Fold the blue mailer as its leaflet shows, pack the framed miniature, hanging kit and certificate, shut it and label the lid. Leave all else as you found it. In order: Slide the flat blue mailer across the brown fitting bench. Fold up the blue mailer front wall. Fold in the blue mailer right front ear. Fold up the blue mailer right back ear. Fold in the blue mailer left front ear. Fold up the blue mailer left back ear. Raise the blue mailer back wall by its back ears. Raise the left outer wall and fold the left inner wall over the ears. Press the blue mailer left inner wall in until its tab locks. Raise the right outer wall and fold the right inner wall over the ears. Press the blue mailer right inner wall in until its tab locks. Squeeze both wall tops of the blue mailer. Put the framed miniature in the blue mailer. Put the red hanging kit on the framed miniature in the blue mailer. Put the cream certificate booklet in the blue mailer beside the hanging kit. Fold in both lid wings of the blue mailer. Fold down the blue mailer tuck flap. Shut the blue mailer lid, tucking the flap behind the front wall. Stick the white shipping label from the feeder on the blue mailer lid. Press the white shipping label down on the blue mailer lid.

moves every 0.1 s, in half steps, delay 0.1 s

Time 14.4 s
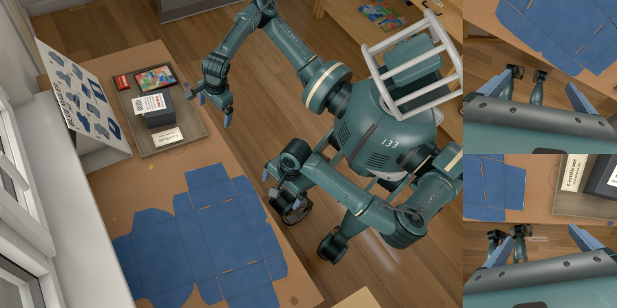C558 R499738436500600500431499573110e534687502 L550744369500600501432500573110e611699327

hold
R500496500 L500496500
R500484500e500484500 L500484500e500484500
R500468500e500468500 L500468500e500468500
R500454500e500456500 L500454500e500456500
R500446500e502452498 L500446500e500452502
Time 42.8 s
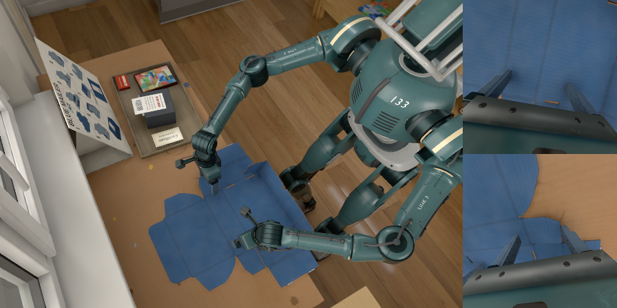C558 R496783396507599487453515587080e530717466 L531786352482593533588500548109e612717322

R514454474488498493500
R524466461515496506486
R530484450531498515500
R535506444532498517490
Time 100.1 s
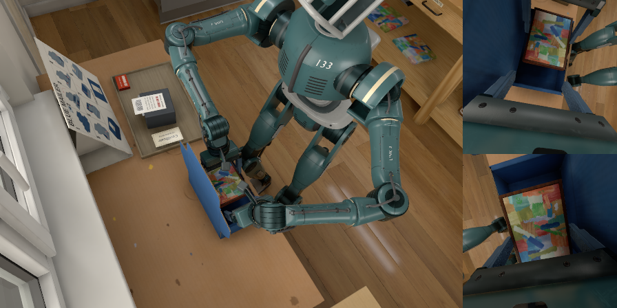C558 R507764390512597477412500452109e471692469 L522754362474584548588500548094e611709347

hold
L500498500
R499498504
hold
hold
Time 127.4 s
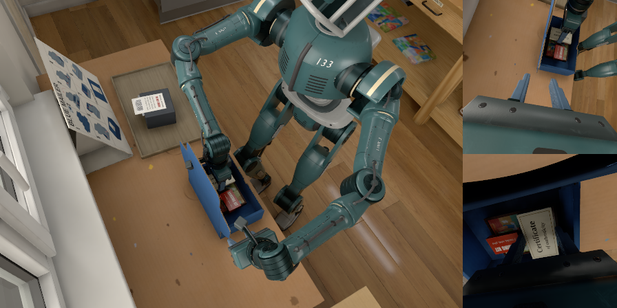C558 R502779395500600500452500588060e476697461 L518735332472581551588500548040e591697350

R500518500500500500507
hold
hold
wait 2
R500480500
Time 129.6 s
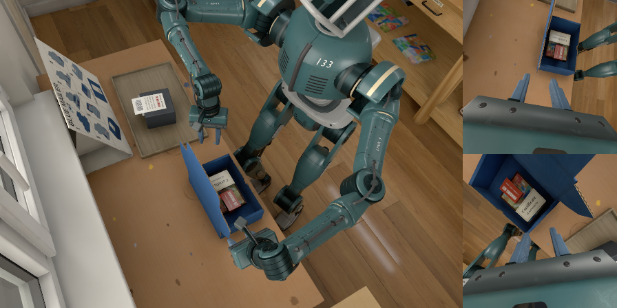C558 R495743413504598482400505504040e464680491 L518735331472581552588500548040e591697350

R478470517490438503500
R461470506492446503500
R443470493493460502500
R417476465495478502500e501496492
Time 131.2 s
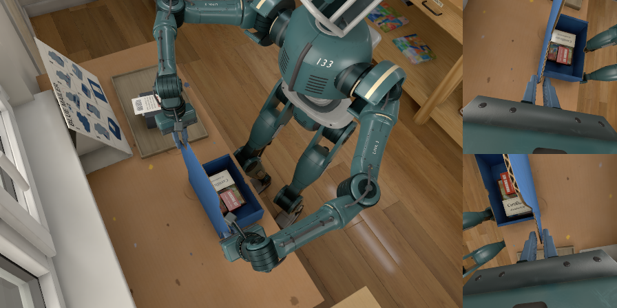C558 R474742406513597477412500452014e462686494 L512748339472581552588500548014e591704351

R504506500500504500500 L502508507500498500500
R508504501500520500500 L506506507500482500500
R512504503500538500500e500486504 L509506510500462500500
R516504504500548500500 L512506513500452500500
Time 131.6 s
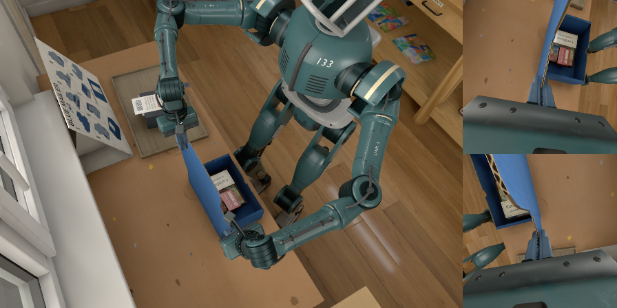C558 R475744406511597477409500458002e462687494 L512750341469581550585500552002e595706350

R518504503501552498500 L513506516500450500500e583504485
R519504501501552496500 L512506518500450500500e579498490
R518504498501552496500 L512506520502450501500
R518504498503552497500 L511506521502450501500
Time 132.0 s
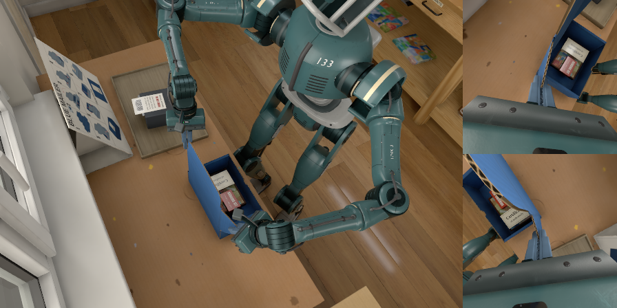C558 R478744407502596474401499487002e463684495 L515750343455581538565501576002e612707347

R519504497503552497500 L508506523502450501500
R519504495503552497500 L506506522502450501500
R517504494503552497500 L506506524503452499500
R518504492503550497500e509488467 L504506523503452499500
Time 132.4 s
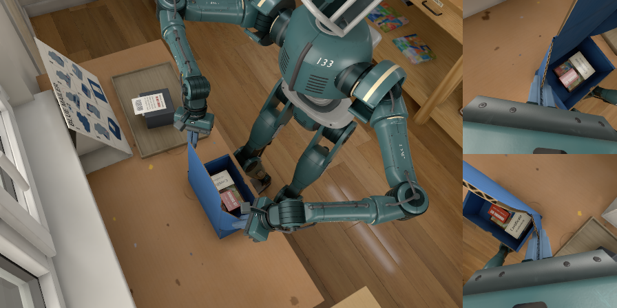C558 R482744407491596474404499528002e463682492 L517750348443581516528501596002e623706347

R516504491503552497500e512484464 L501506524503452499500
R517504489503550497500 L501506524503452499500
R515504489503550497500 L499506525503452499500
R513504488501550496500 L497506525503452499500e475502499
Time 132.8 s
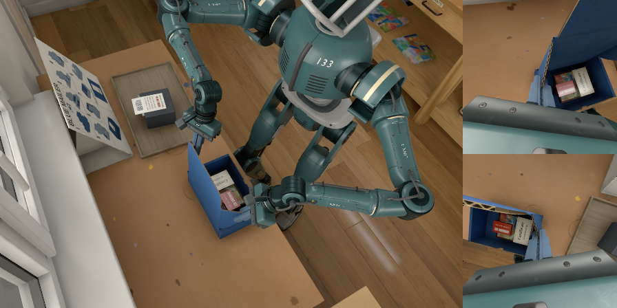C558 R485744405484596478418499557002e466679485 L518750351441581498497501600002e625706347

R514506486501550496500 L494508526502452501500
R516508487497550501500 L496510526498454506500
R521510491493548508500 L499514525495456513500
R526518499486534518500 L508522523491470524500
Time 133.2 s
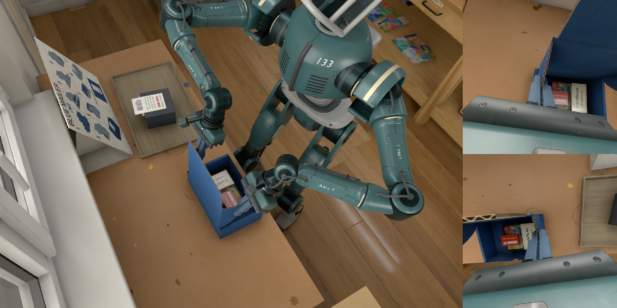C558 R488744403475595484447500585002e469678477 L517750356445579473457501590002e618707347

R531524510483518528500 L514528520488486532500
R535530516480506535500e522494461 L521534517483496538500
R532534517481502538500e528500451 L520538514480500539500
R530538516480500540500e537514437 L519540512478500539500
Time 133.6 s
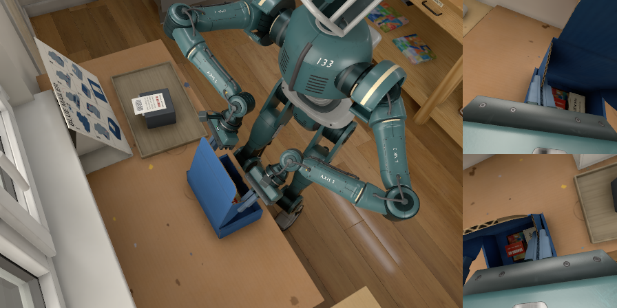C558 R493747403456587479462503592002e473676469 L519753359436564458444498583002e623716349

R529540514480500540500 L517542511478500539500
R525542512480500540500 L515544510478502539500
R522542511481500538500 L513542510479502537500e521546528
R515528506489500523500 L508530507489502522500e509526516
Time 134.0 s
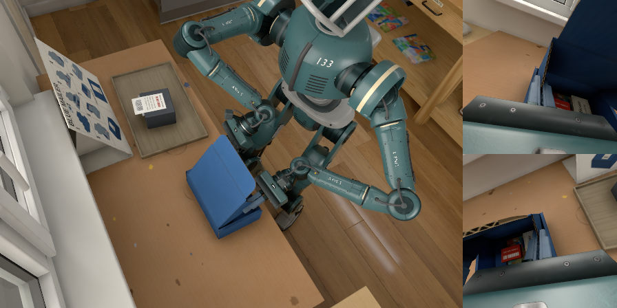C558 R500755407429561465460507592002e482682455 L524761362419528449445494583002e633728356

hold
hold
hold
R503502499501500498520
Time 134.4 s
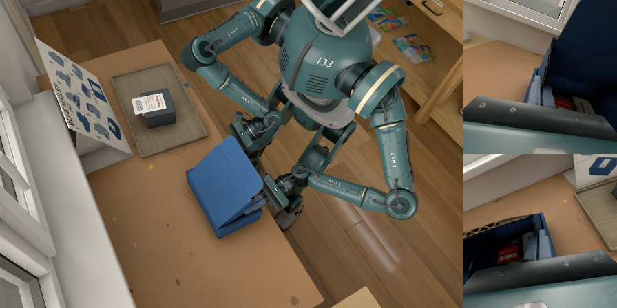C558 R502758408423551462460508591002e487686449 L525763362416516447446492584002e634732358

R504500500
R513492505
R522484511
R534476518
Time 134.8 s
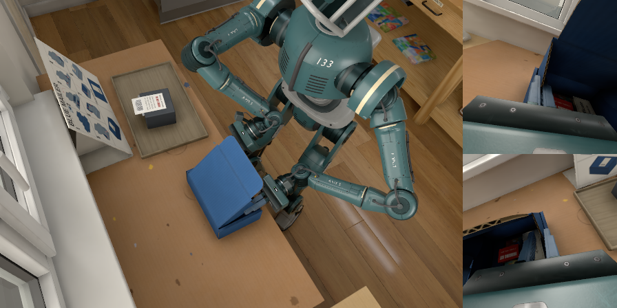C558 R503758408423551462460508591022e487686449 L525763363416516448446492584002e634732358

R539470522504496500540e513482490
R527462525519474495540
R507456531536452490533
R495452535543440489500
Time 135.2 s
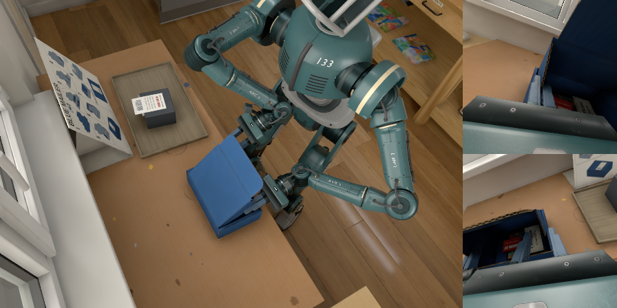C558 R509753412425553461457506590035e488682449 L525763363416516448446492584002e634731358

R494452532544438487500e443406617
R496454526546438488500
R497456518546438488500
R496458505546438488500
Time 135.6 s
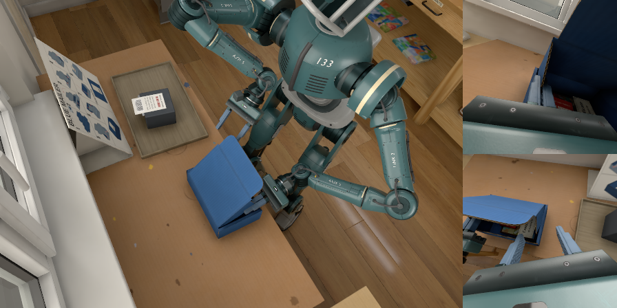C558 R509742419452574453420485558064e476663472 L525763363416516448446492584002e634731358

R495460491546438488500
R494462476546436488500
R494466465546436488500
R497470458544438487500
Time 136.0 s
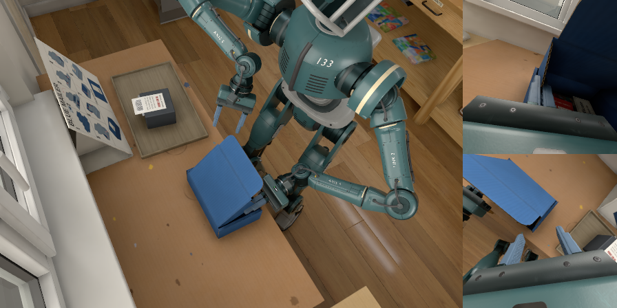C558 R508733418478591465403481511064e472656489 L525763363416516448446492584002e634731358

R499474452544438487500
R501478442541442488500
R505484431536450490500
R517500408521470495500
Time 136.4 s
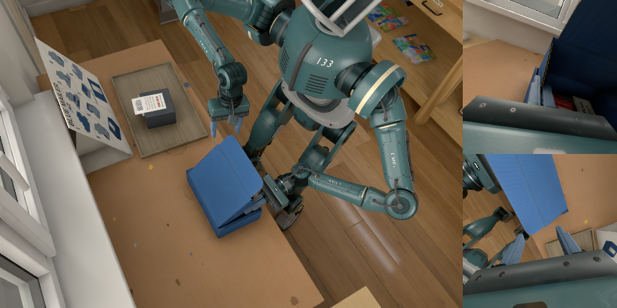C558 R507727408497600491406494465064e474660479 L525763363416516448446492584002e634731358

R527512392507488498500e558524396
R522514423e543514433
hold
hold
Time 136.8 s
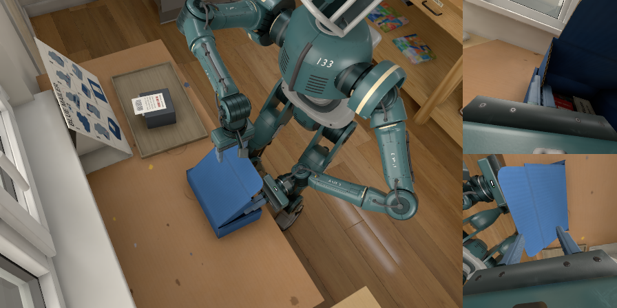C558 R512728390500600501412501452064e484665459 L525763363416516448447492584002e634732358

R496500500
R499502497
R498514499
R497528503
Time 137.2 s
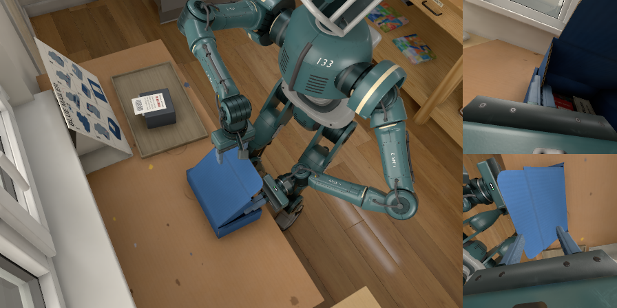C558 R511728389500600500412500452064e484664459 L525763363416516448447492584002e634731358

R496536505
R500538506
R510540508
R519544512
